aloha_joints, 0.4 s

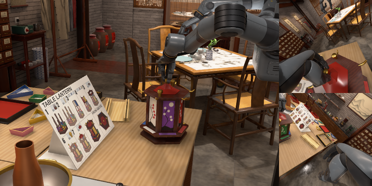R joints 77 124 -77 122 114 -47 -7, 482 -433 400, 0 0 -100, 94 34 0, 41, tips 17 18 123, 26 75 125, 6 75 125, -13 40 66. L joints 97 75 -103 128 87 -28 13, 509 70 289, 0 -2 -100, -49 87 -2, 15, tips 16 -30 124, 25 -62 125, 6 -61 124, -14 -42 57. Torso joints 785. Base. Camera 287 1460 712, 23 -91 -33, -97 -26 3
[1.686, 1.309, -1.801, 2.226, 1.514, -0.487, 0.219, 0.15, 0.016, -0.030, 0.124, 0.025, -0.062, 0.125, 0.006, -0.061, 0.124, -0.014, -0.042, 0.057, 1.338, 2.157, -1.339, 2.133, 1.989, -0.824, -0.118, 0.42, 0.017, 0.018, 0.123, 0.026, 0.075, 0.125, 0.006, 0.075, 0.125, -0.013, 0.040, 0.066, 0.785, 0.000, 0.000, 0.000]

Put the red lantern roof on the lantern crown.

[1.693, 1.315, -1.793, 2.228, 1.537, -0.500, 0.208, 0.25, 0.016, -0.025, 0.123, 0.026, -0.070, 0.125, 0.006, -0.068, 0.124, -0.013, -0.042, 0.059, 1.339, 2.157, -1.339, 2.132, 1.990, -0.824, -0.119, 0.43, 0.017, 0.018, 0.123, 0.026, 0.075, 0.125, 0.006, 0.075, 0.125, -0.013, 0.040, 0.066, 0.785, 0.000, 0.000, 0.000]
